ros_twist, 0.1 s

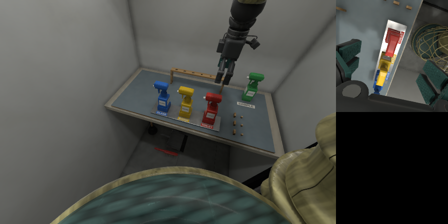R 533 -346 330, 0 -1 -100, -84 54 -1, 112. Camera 124 -19 643, 63 -14 -76, -22 -97 0

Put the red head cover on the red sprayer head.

twist: {linear: {x: 0.000, y: 0.000, z: 0.000}, angular: {x: 0.00, y: 0.00, z: 0.00}}
gripper: {position: 0.112}
